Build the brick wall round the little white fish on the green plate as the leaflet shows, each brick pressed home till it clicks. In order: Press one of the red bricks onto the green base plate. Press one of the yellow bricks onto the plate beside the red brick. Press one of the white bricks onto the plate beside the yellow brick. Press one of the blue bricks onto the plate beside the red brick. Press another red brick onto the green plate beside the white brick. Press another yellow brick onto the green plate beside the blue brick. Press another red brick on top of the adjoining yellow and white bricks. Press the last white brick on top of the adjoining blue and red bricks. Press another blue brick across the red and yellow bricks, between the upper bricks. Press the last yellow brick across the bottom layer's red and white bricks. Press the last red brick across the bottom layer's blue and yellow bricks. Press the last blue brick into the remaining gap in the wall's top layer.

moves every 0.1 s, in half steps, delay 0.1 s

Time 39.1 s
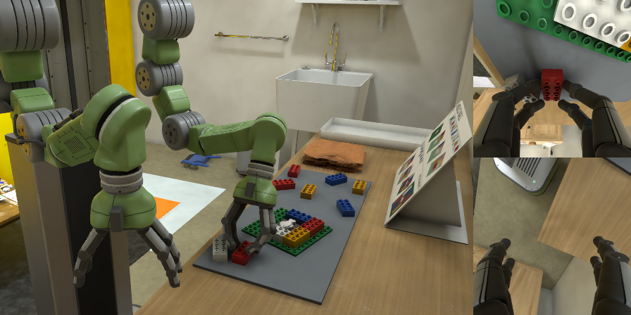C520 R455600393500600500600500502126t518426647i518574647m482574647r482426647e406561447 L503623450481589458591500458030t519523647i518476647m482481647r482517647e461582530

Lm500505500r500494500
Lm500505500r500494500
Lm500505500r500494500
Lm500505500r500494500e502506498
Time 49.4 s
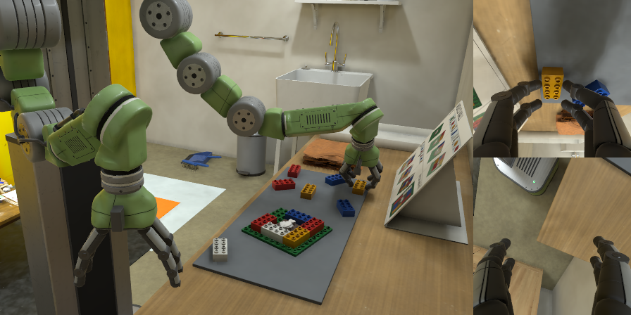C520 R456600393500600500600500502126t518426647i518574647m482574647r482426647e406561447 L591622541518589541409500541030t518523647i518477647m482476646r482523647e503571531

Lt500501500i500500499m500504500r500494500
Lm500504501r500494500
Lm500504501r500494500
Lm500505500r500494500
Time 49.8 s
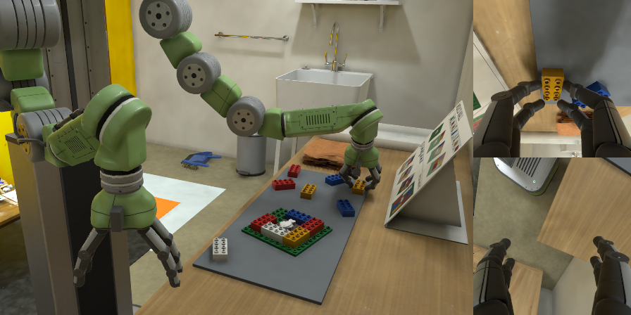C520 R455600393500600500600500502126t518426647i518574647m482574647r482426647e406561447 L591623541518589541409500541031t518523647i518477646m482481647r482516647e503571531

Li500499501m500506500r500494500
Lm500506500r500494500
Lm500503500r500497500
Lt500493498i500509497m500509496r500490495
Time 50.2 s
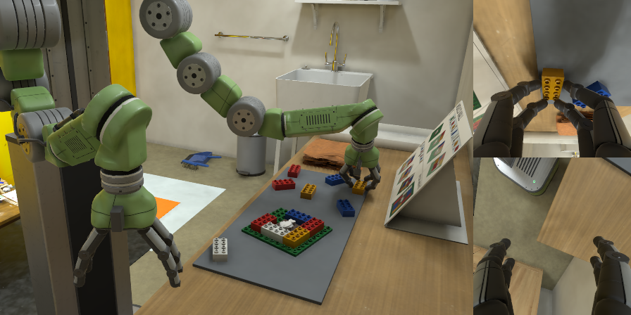C520 R455600393500600500600500502126t518426647i518574647m482574647r482426647e406561447 L591622541519589541409500541032t518523647i518476647m482486648r482510647e503571531

Lt500492498i500510497m500510495r500491495
Lt500492498i500510497m500509496r500492496
Li500511497m500507497r500493497
Lt500492498i500513497m500508497r500492497
Lt500491497i500514496m500509496r500491496
Lt500489496i500515495m500511495r500490495
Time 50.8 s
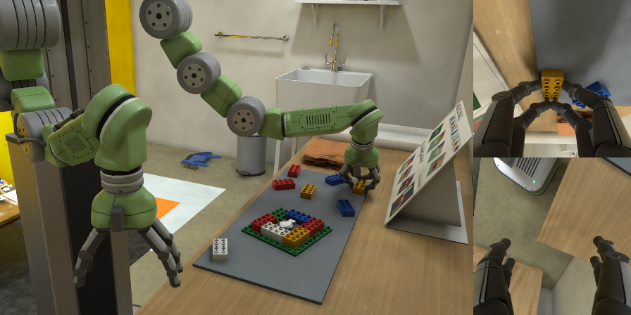C520 R455600393500600500600500502126t518426647i518574647m482574647r482426647e406561447 L591623541518589541409500541027t518521646i518478646m482492644r482504644e503571531

Lt500488496i500517495m500512495r500489495
Li500518494m500513494r500487494
Lt500487495i500519493m500514493r500486493
Lt500486495i500521492m500515493r500485492
L498486502t500485495i500522492m500517492r500484492
L494470500t500484494i500523491m500518491r500483491
L482456488500504500500t500483494i500524491r500482490
L464452474500506500500t500483493i500526490m500520490r500481489
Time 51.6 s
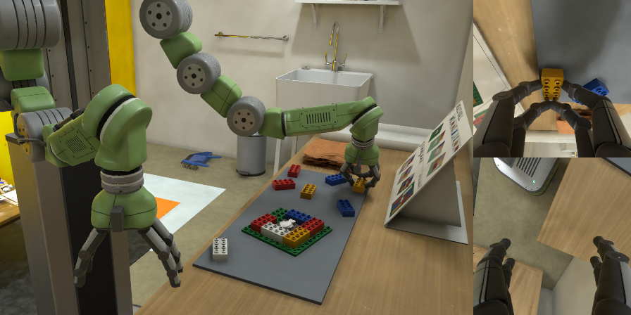C520 R456600393500600500600500502126t518426647i518574647m482574647r482426647e406561447 L591620541519589541409500541026t518520646i518478646m482493645r482503644e503571531

L442460459500508500500t500482493i500527489m500521489r500480488
L421474445500510500500t500481492i500528488m500522488r500479487
L411488437500512502500t500480491i500529487m500523486r500478486
L409494435500512502500t500479491i500530486m500524486r500477485
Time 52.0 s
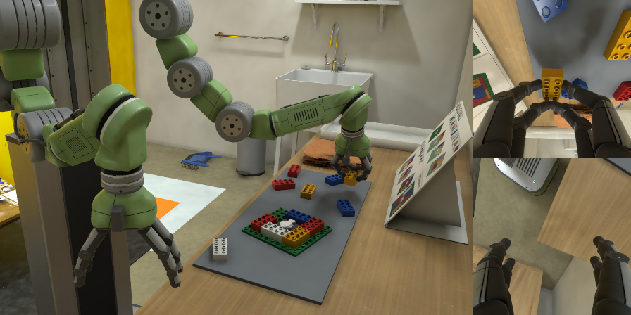C520 R455600393500600500600500502126t518426647i518574647m482574647r482426647e406561447 L580612534521589540411501546026t518520646i518478646m482493645r482503644e494576529

L409498435500512502500i500531486m500525485r500476485
L411500435500510502500t500478490i500533485m500526484r500475484
L411502435500510502500t500477490i500534484m500527484r500474483
L411502435500512500500t500476489i500535483m500528483r500473482
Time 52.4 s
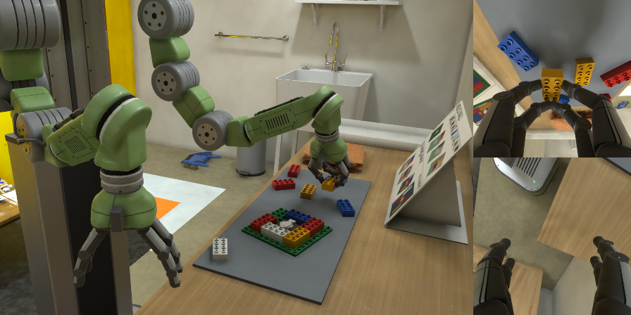C520 R455600393500600500600500502126t518426647i518574647m482574647r482426647e406561447 L562612520525589537416501554025t518520646i518478646m482493644r482503644e480581527

L409500435502512500500i500536482m500529482r500472481
L409500437502512502500t500475488i500537481m500530481r500471480
L411500437500512502500
L413502437500510502500
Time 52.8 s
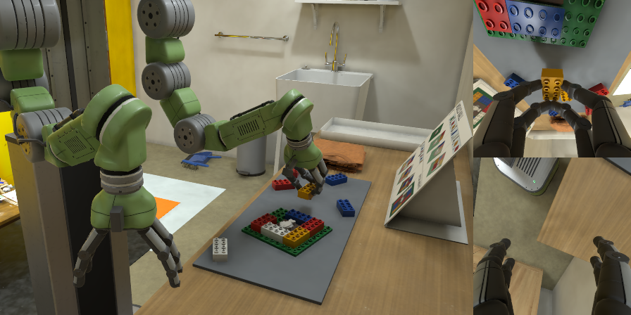C520 R455600393500600500600500502126t518426647i518574647m482574647r482426647e406561447 L544612507528589536421500561025t518520646i518479646m482493644r482503644e469584527

L425506447500508502500
L440510459500508502500
L460514474500506500500
L478514486
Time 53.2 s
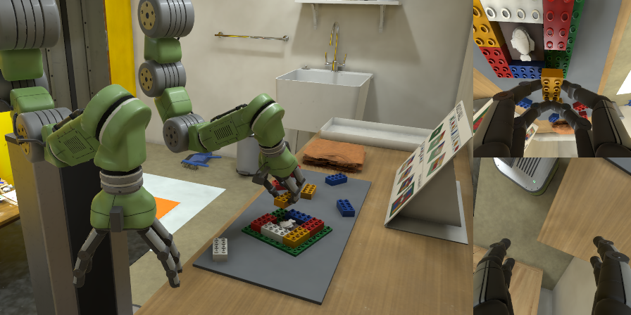C520 R455600393500600500600500502126t518426647i518574647m482574647r482426647e406561447 L529613496530589534425500566025t518519646i518478646m482493644r482503644e462584528

hold
L498502500
hold
hold
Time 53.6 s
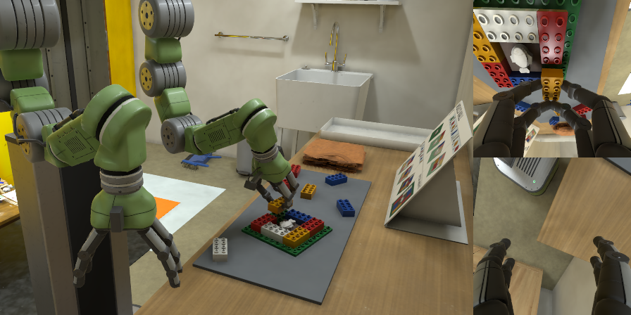C520 R455600393500600500600500502126t518426647i518574647m482574647r482426647e406561447 L526615494531589534426500567025t518519646i518478646m482493644r482503644e460584528

hold
hold
hold
L500500502
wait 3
L496500500
L494504500500498500500
L496510500
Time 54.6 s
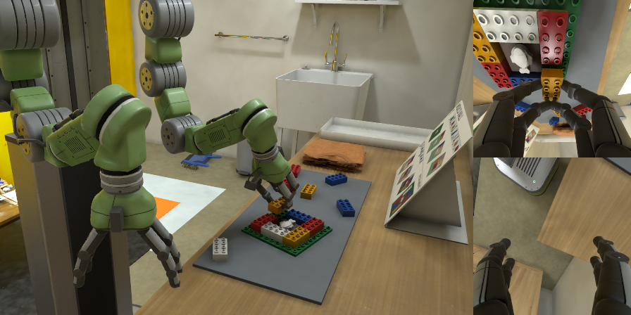C520 R455600393500600500600500502126t518426647i518574647m482574647r482426647e406561447 L526615494531589534426500567025t518519646i518478646m482493644r482503644e460585528

L498514500500498498500
L498518498
L498518498
L500516500
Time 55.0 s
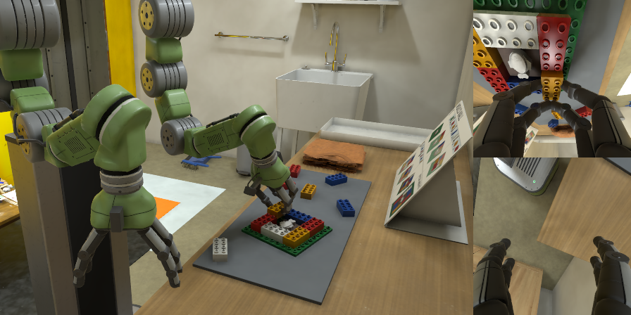C520 R455600393500600500600500502126t518426647i518574647m482574647r482426647e406561447 L526619493531589534425501566025t518519646i518478646m482493644r482503644e460586529

L500514500498500502500
L498514502496500504500
L498516504494500504500
L496520506494500504500
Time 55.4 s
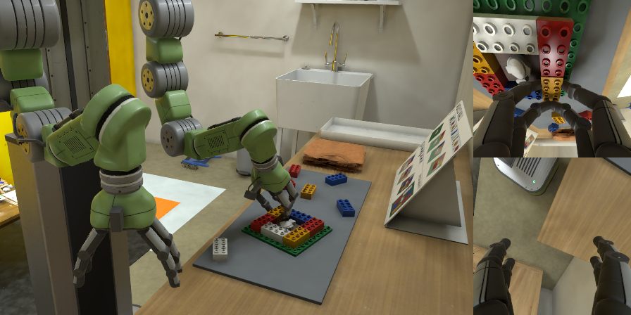C520 R455600393500600500600500502126t518426647i518574647m482574647r482426647e406561447 L526621493529590532425501566025t518519646i518478646m482493644r482503644e460587529

L496526506494500506500
L494534506496500506500
L494536506498500506500
hold
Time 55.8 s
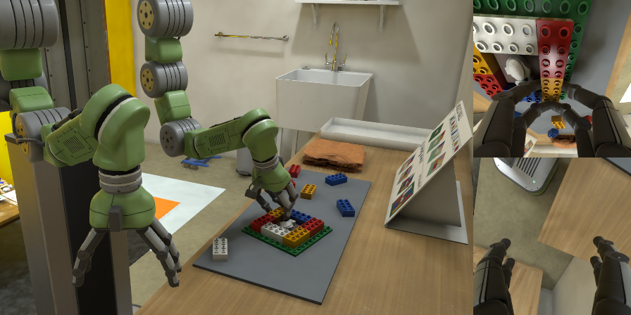C520 R455600393500600500600500502126t518426647i518574647m482574647r482426647e406561447 L526622493528592529425503566025t518519645i518478646m482493644r482503644e460588530

hold
L494536506
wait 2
L494524504506500502500t501481492i500529488m500524487r500477486
L496512502510500500500t500493498i500511497m500509496r500492496
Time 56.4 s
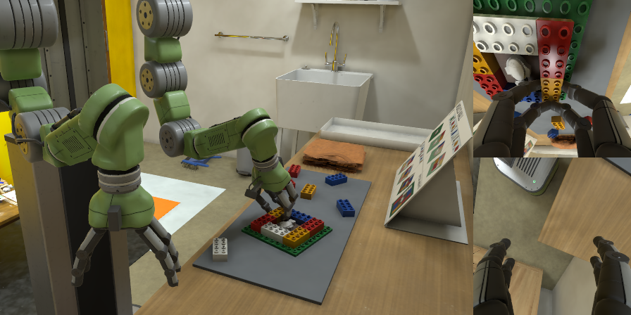C520 R455600393500600500600500502126t518426647i518574647m482574647r482426647e406561447 L526622493528592528424503565025t518519645i518478645m482493644r482503643e460588530

L498504500510502498500t500501500i500501500m500500499r500501500
L498494500508502496500t500501500i500499500m500499500
L498482502506500498500t500501500m500499500r500501500
L500472506504500500500t500501500i500498501m500499500r500501500
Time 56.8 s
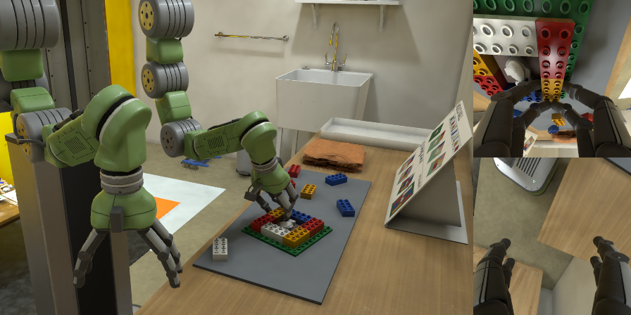C520 R455601393500600500600500502126t518426647i518574647m482574647r482426647e406561447 L526622493530590533425501566029t518521645i518477646m482491645r482505644e460588529

L502468524498508506500t500505500i500495500m500493500r500507500
R498498502 L505472548494514512500t500512500i500490500m500481501r500520501
L511482578492522520500t501509501i500492500m500481502r500522502
L517492600490530526500t501504501i500496501r500517502
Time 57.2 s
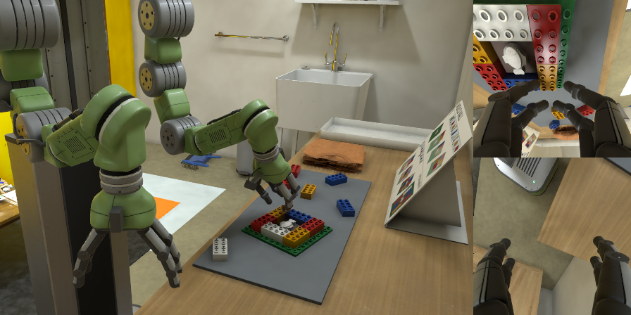C520 R455600393500600500600500502126t518426647i518574647m482574647r482426647e406561447 L526616497528591531428499570040t518527646i518471646m482484645r482513645e459586531

L519498608488534528500t501499501i500501501m500493501r500509501
L519498610486534526500t500499500i500502500
L517500610484536524500r500502500
L517500608484536522500
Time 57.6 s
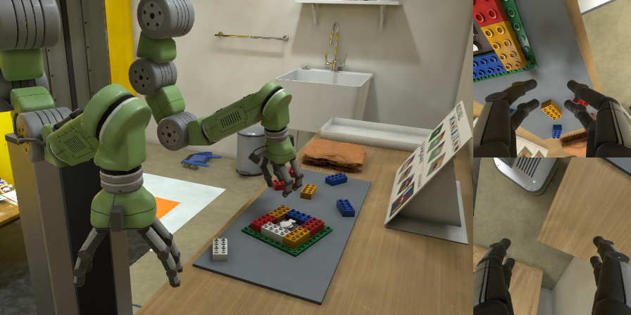C520 R455600393500600500600500502126t518426647i518574647m482574647r482426647e406561447 L530615518515597517447494584047t519531647i518468647m482470647r482529647e457585538

L515500598486532520500r500501500
L513502584488526516500
L509508560490520512500
L504512538494514508500
